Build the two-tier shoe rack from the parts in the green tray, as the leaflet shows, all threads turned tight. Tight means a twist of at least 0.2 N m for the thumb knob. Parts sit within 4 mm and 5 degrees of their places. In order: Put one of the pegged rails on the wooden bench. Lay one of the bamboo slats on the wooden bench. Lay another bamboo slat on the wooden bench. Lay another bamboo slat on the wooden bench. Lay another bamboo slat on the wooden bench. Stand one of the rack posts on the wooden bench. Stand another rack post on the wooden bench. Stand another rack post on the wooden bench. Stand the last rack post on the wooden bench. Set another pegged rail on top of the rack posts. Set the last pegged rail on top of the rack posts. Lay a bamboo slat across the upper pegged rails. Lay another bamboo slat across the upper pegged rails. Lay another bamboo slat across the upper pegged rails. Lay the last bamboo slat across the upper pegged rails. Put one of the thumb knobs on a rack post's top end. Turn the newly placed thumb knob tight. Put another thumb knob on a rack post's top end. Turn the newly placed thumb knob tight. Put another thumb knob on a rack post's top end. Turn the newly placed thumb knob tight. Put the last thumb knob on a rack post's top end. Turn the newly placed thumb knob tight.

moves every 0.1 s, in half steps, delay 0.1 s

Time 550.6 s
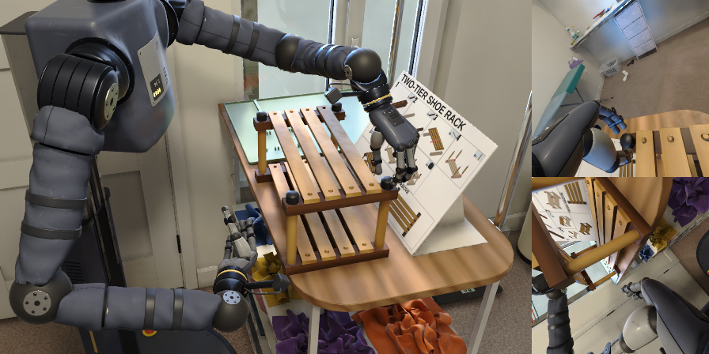C533 R484670469480444580531574560096t515488623i521606624m504606625r487607622l472604602e408658404 L561649478501600500438501578032t515477625i523430626m506430625r490460566l478461559e514618569

L498514499500502500500
L500512500
hold
hold
Lt500494500i500505500m500505500
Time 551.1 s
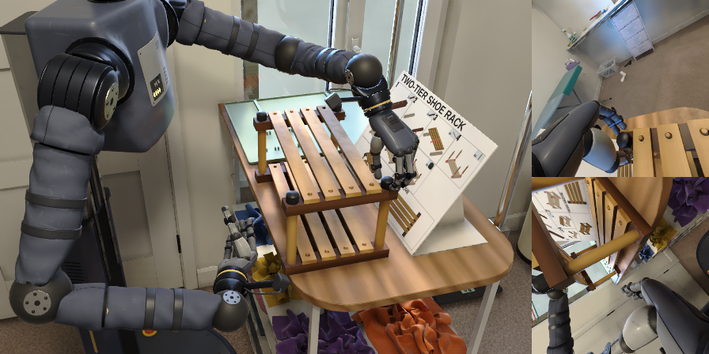C533 R484670469480444580531574560096t515488623i521606624m504606625r487607622l472604602e408658404 L561651478501600500439500579032t515477625i524430626m506430625r490460566l478461559e514619569

hold
Lt500493500i500506500m500505500
Lt500497500i500506500m500506500
Lt500500499i500506500m500501500
Lt501491498i500503499m500504498
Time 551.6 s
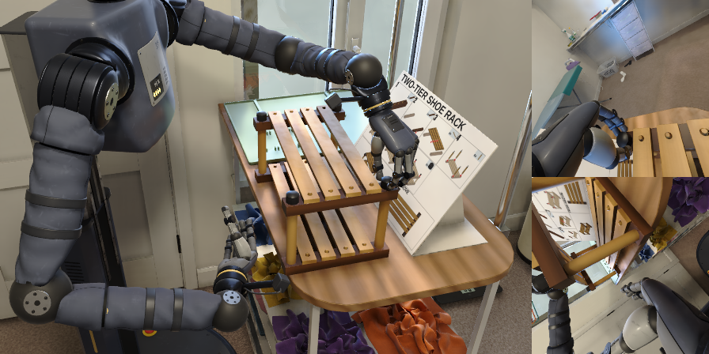C533 R484670469480444580531574560096t515488623i521606624m504606625r487607622l472604602e408658404 L561651478501600500439500579021t515472625i524437626m506435626r490460566l478461559e514619569

L498502499t502477493i499508497m500509496r500499498l501499498
Lt504465486i498514494m500515493r500500497
L498500499500502500500t504464484i497517493m499517492r500500497l501499497
L500502500500512500500m499518491r500500497
L500504500500524500500m499518492r500500497l500500498
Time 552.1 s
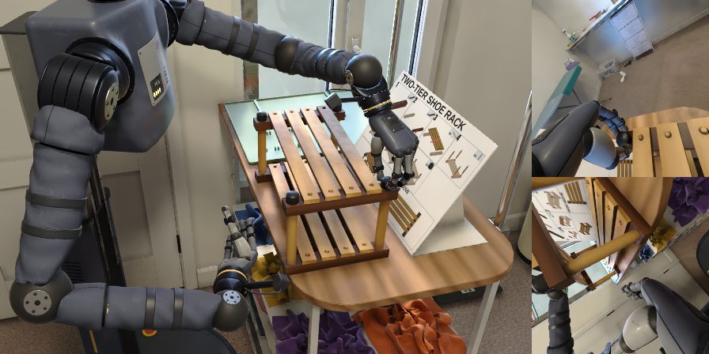C533 R484670469480444580531574560096t515488623i521606624m504606625r487607622l472604602e408658404 L561652478501600500440500580017t515469624i524437625m506436625r490460563l479460557e514619569

L500504500500530500500r500500497l500500498
L500504500499530502500i497518493r500500497l500500498
L500504500499528502500
L498502499500526500500t500466485r500499497l500499498
L498502499500524500500
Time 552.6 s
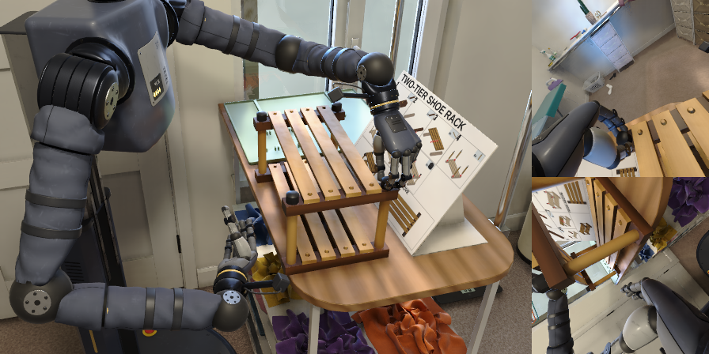C533 R484670469480444580531574560096t515488623i521606624m504606625r487607622l472604602e408658404 L561652478501600500462500593016t520469624i524437625m505437625r490460559l479460554e514619568

L498502499500524500500t497466485m500516493l500499498
L498502499500524500500t496466485m501515493r499499499
L498502499500522500500
L496502499500520500500t493467485r499499499l500499499
L498502499500518500500
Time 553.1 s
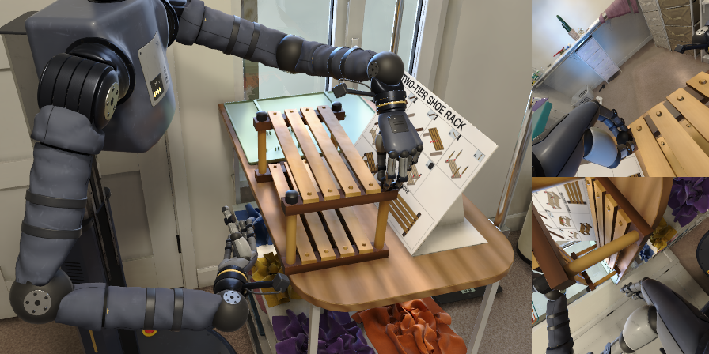C533 R484670469480444580531574560096t515488623i521606624m504606625r487607622l472604602e408658404 L561652478501600500481500598016t523468624i524437625m506438625r490458557l478459551e515618566

L498502499499518502500t490467485r500498499
L497502501500516500500
L497502501500510500500
L497500501500506500500t488467485m500514494
hold
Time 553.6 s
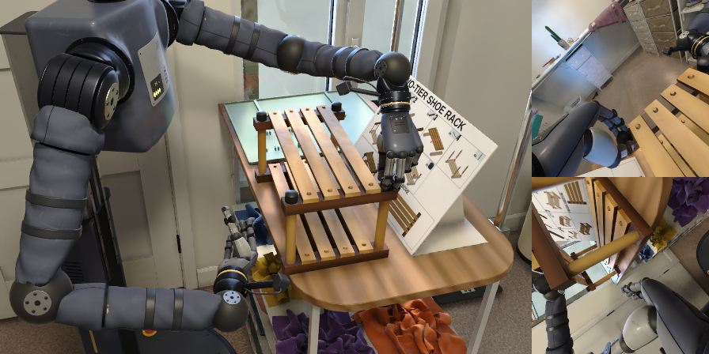C533 R484670469480444580531574560096t515488623i521606624m504606625r487607622l472604602e408658404 L561652478500600500492500600015t523468624i524437625m506438625r490457556l478458551e515617564

Lt486467484
L498500499500496500500t492474489i498514495m500511495
L496500499500462500500t496491498i499505499m500504499e490520513
L496498499500428500500t500501500i500499500m500500499e475554509
L497498501498440499500t501502500i500498500m500499500e477552499
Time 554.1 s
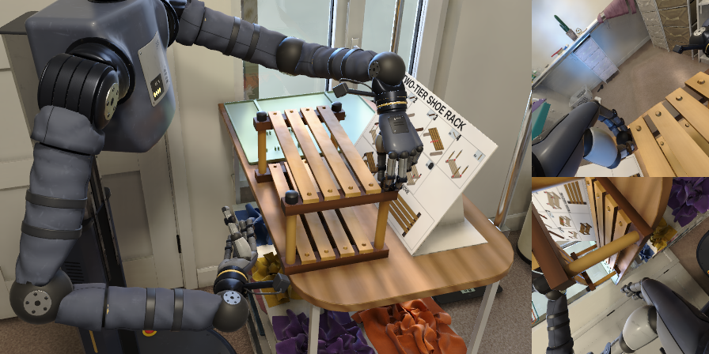C533 R484670469480444580531574560096t515488623i521606624m504606625r487607622l472604602e408658404 L561652478500600501474499596018t521469624i524436626m506436626r490457556l478458551e515619565

L500498500498472499500t503502499i500497499m500499499
Lt502503500i500496500m500498500
Lt498507500i500494500m500495499r500502504l500502503
Lt495507500i500497500r500501503l500501503
Lt493507500m500497500r500502507l501502506
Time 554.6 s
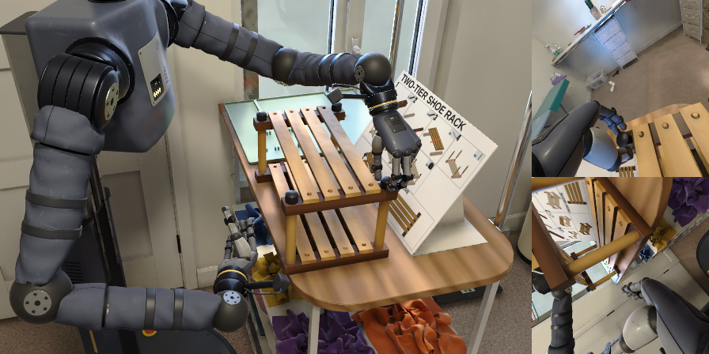C533 R484670469480444580531574560096t515488623i521606624m504606625r487607622l472604602e408658404 L561652478500600500455500589029t521475624i524430625m506431625r490458558l478459552e512625565

Lt495502500r500501504l501500503
Lt498499500r500500504l500500503
Lt499498500r500500502l500500502
Lr500500502
hold
Lr500500501l500500501
Lr500501501
L500488500
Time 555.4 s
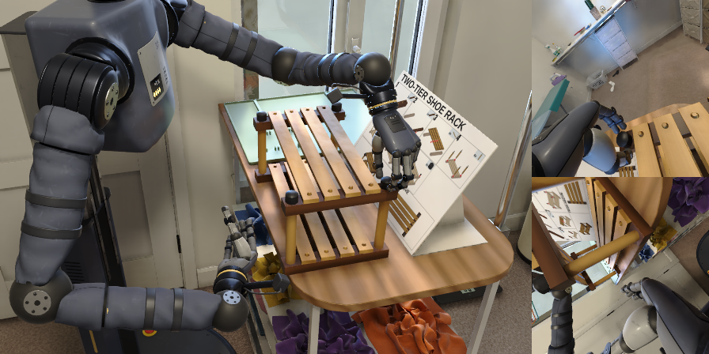C533 R484670469480444580531574560096t515488623i521606624m504606625r487607622l472604602e408658404 L561652478500600500455500589032t515477624i524430625m506429625r490459565l478460558e512625565

L500470500r500501501l501501501
L500460500
L497462501
L498474499
L500488500
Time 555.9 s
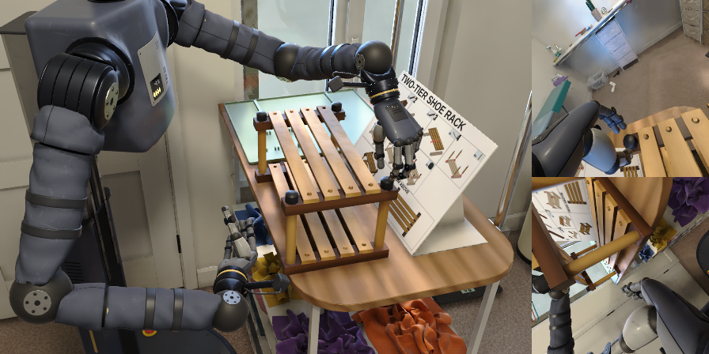C533 R484670469480444580531574560096t515488623i521606624m504606625r487607622l472604602e408658404 L561645478500600500455500589032t515477624i524430625m506429625r490460566l479461560e513622565

hold
hold
hold
Le506482511
Le514458525
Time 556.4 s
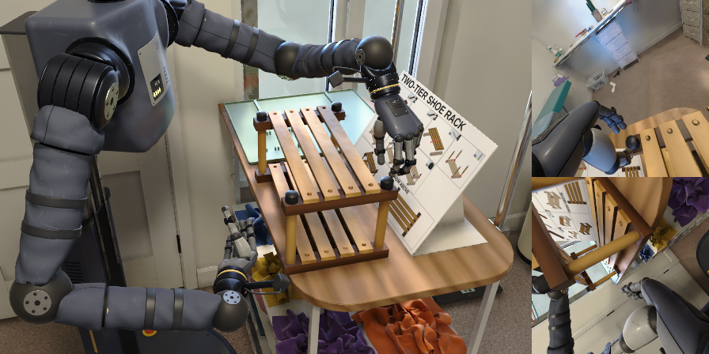C533 R484670469480444580531574560096t515488623i521606624m504606625r487607622l472604602e408658404 L561643478500600500455500589032t515477624i524430625m506429625r490460566l479461560e514621565

Le517444528
Le516440526
Le513440522
Le510440517
Le510436513
